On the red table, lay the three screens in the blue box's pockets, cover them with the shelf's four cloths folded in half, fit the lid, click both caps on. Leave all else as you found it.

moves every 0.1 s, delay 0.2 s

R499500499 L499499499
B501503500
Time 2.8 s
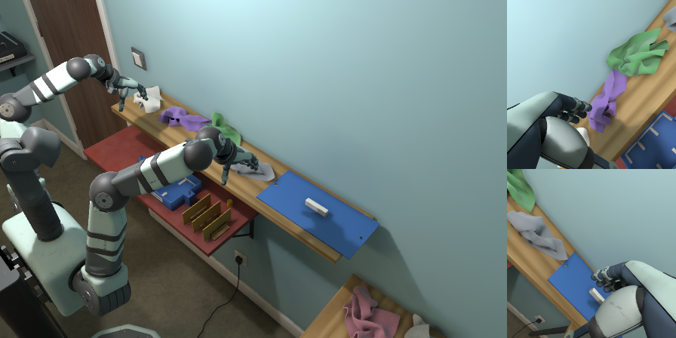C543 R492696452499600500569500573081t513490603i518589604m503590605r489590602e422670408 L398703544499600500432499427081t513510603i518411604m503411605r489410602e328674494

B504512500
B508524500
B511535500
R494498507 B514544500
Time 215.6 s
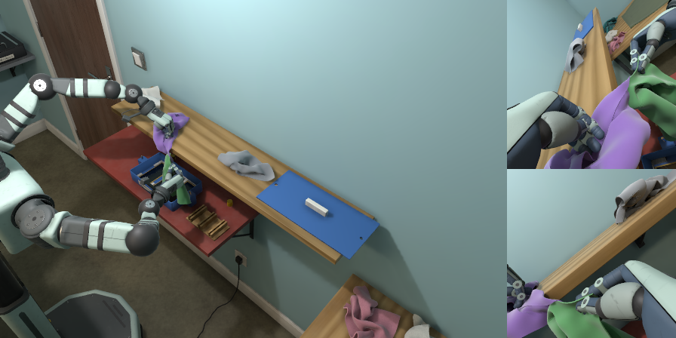C543 R429756522475500597597500525000t513538605i519543606m502540606r490538603e429724416 L420747554514599497406514531000t509440595i516462600m505470599r491466599e322691550

hold
hold
hold
hold
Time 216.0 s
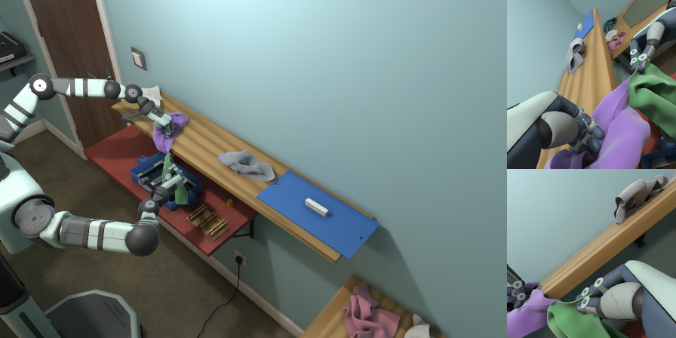C543 R429756522475500597597500525000t513538605i519543606m502540606r490538603e429724416 L420747554514599497406514531000t509440595i516462600m505470599r491466599e322691550

hold
hold
hold
hold
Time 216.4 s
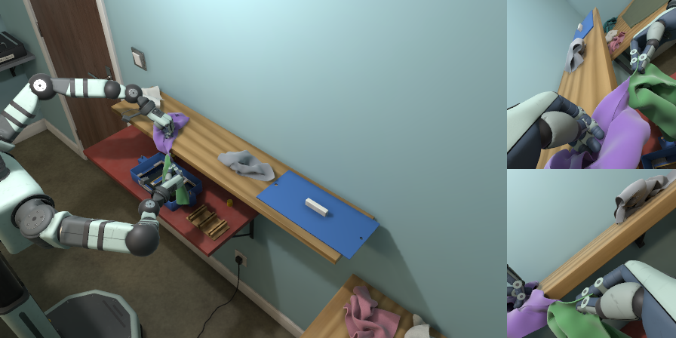C543 R429756522475500597597500525000t513538605i519543606m502540606r490538603e429724416 L420747554514599497406514531000t509440595i516462600m505470599r491466599e322691550

hold
hold
hold
hold
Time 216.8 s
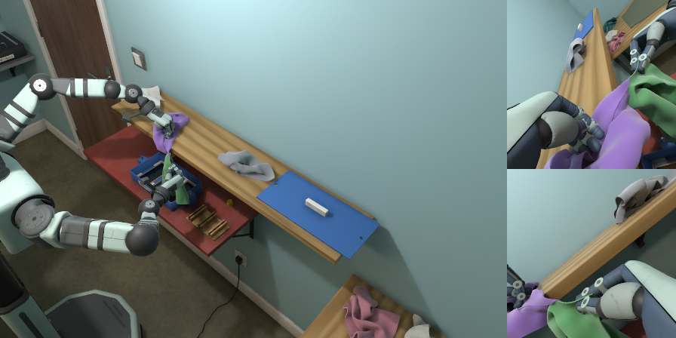C543 R429756522475500597597500525000t513538605i519543606m502540606r490538603e429724416 L420747554514599497406514531000t509440595i516462600m505470599r491466599e322691550

hold
hold
hold
hold
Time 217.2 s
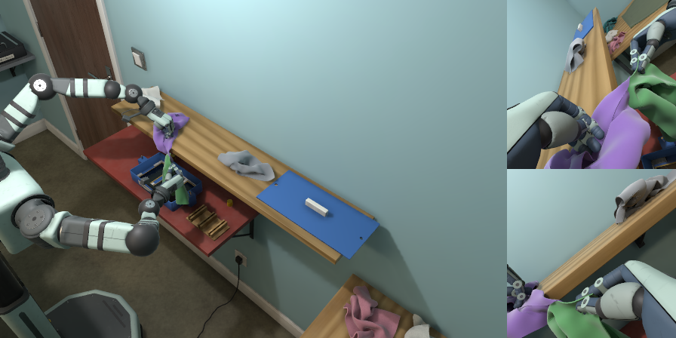C543 R429756522475500597597500525000t513538605i519543606m502540606r490538603e429724416 L420747554514599497406514531000t509440595i516462600m505470599r491466599e322691550

hold
hold
hold
hold
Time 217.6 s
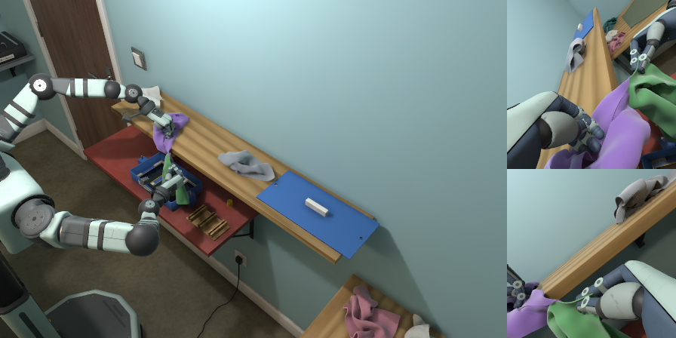C543 R429756522475500597597500525000t513538605i519543606m502540606r490538603e429724416 L420747554514599497406514531000t509440595i516462600m505470599r491466599e322691550

hold
hold
hold
hold
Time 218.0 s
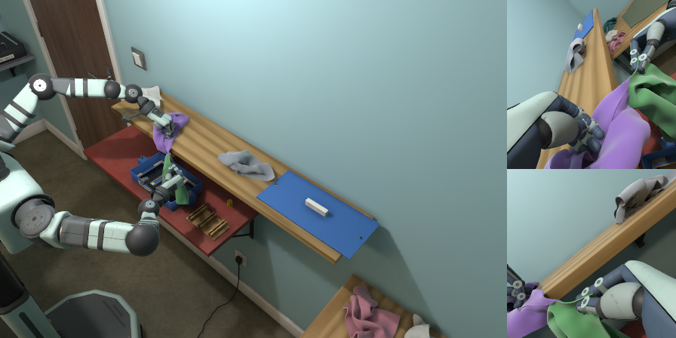C543 R429756522475500597597500525000t513538605i519543606m502540606r490538603e429724416 L420747554514599497406514531000t509440595i516462600m505470599r491466599e322691550

hold
hold
hold
hold
hold
